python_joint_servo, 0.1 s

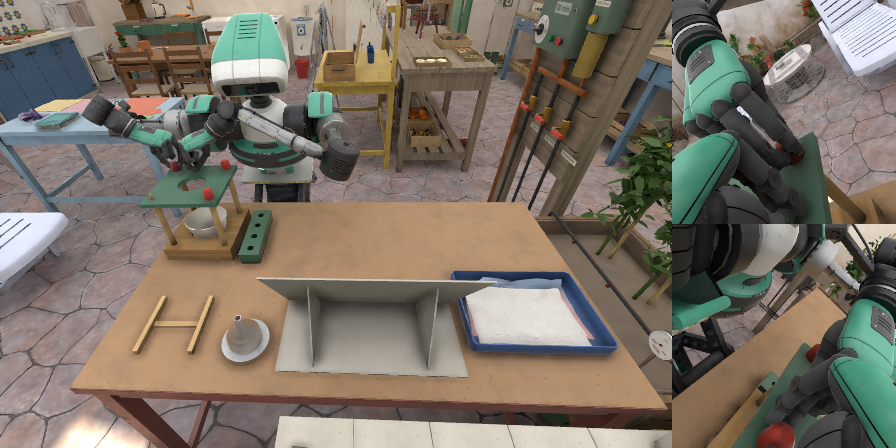R joints 119 96 -76 127 147 -92 -56, 293 -248 238, -3 12 -99, -18 98 13, 17, tips 15 30 124, 23 59 125, 6 64 126, -10 43 56, -22 42 51. L joints 102 14 -67 122 75 -67 33, 301 -178 226, 4 -23 -97, -20 95 -23, 0, tips 14 -46 120, 24 -46 124, 4 -50 123, -10 -42 60, -21 -40 54. Torso joints 162. Base. Camera 1163 283 696, -77 -3 -63, -2 100 -3
right.servo_j([2.077, 1.679, -1.334, 2.213, 2.567, -1.608, -0.986])
right.gripper.move(0.017)
right.move_thumb(0.015, 0.030, 0.124)
right.move_index(0.023, 0.059, 0.125)
right.move_middle(0.006, 0.064, 0.126)
right.move_ring(-0.010, 0.043, 0.056)
right.move_little(-0.022, 0.042, 0.051)
left.servo_j([1.773, 0.242, -1.163, 2.138, 1.312, -1.166, 0.575])
left.gripper.move(0.000)
left.move_thumb(0.014, -0.046, 0.120)
left.move_index(0.024, -0.046, 0.124)
left.move_middle(0.004, -0.050, 0.123)
left.move_ring(-0.010, -0.042, 0.060)
left.move_little(-0.021, -0.040, 0.054)
torso.move(0.162)
base.move(0.000, 0.000, 0.000)

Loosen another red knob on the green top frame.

right.servo_j([2.081, 1.674, -1.327, 2.203, 2.575, -1.613, -0.980])
right.gripper.move(0.002)
right.move_thumb(0.018, 0.056, 0.115)
right.move_index(0.021, 0.046, 0.120)
right.move_middle(0.005, 0.047, 0.117)
right.move_little(-0.021, 0.042, 0.051)
left.servo_j([1.762, 0.241, -1.188, 2.139, 1.299, -1.166, 0.574])
left.move_thumb(0.015, -0.056, 0.116)
left.move_index(0.024, -0.044, 0.123)
left.move_middle(0.004, -0.047, 0.122)
